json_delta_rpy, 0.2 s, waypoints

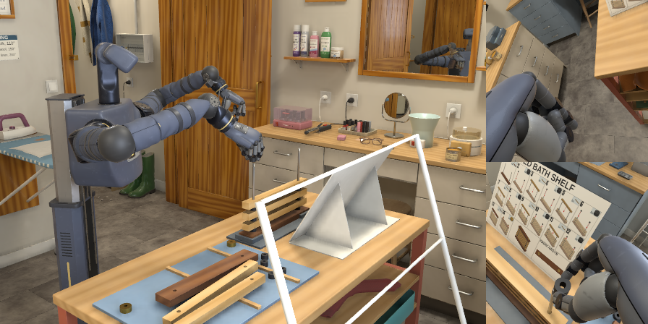R 567 -162 279, 8 43 -90, 99 -15 1, 6, tips 15 33 124, 15 64 126, 7 44 65, -10 43 57, -22 42 52. L 423 430 274, 3 0 -100, -100 3 -3, 0, tips 21 -44 80, 17 -47 124, 6 -44 74, -10 -40 66, -22 -39 60. Base. Camera 760 -1720 687, -14 96 -26, 99 14 0

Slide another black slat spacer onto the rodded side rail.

{"right": {"position": {"x": 0.2, "y": 7.1, "z": -3.6}, "grip": 0.00, "thumb": {"thumb_x": 0.9, "thumb_y": 5.8, "thumb_z": -0.9}, "index": {"index_x": 0.8, "index_y": -6.4, "index_z": -1.5}, "middle": {"middle_x": 0.0, "middle_y": 0.1, "middle_z": 0.2}, "ring": {"ring_x": 0.0, "ring_y": 0.1, "ring_z": 0.0}, "little": {"little_x": 0.3, "little_y": 0.0, "little_z": 0.1}}, "left": {"position": {"x": 0.0, "y": -0.2, "z": 0.1}, "thumb": {"thumb_x": 0.0, "thumb_y": 0.5, "thumb_z": -0.1}, "index": {"index_x": -0.8, "index_y": -1.3, "index_z": 0.4}, "middle": {"middle_x": 0.2, "middle_y": 0.7, "middle_z": 0.6}, "ring": {"ring_x": 0.0, "ring_y": 0.0, "ring_z": -0.1}, "little": {"little_x": 0.0, "little_y": 0.0, "little_z": -0.1}}}
